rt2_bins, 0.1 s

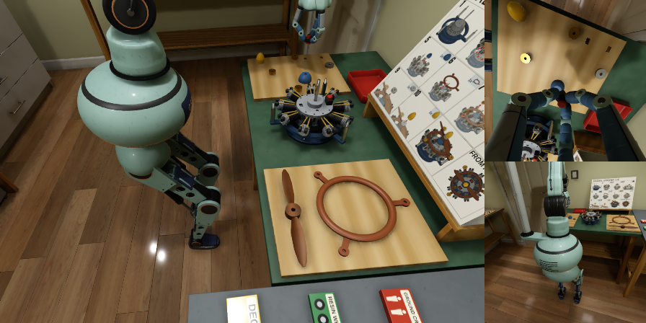R 471 107 943, 0 1 -100, 98 -20 0, 14, tips 0 -19 146, 7 4 142, -14 10 146. Base. Camera 194 -765 1342, 3 67 -74, 100 -8 -4

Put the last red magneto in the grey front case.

0 123 111 129 129 129 163 255 128 128 128 128 128 128 128 128 128 128 128 128
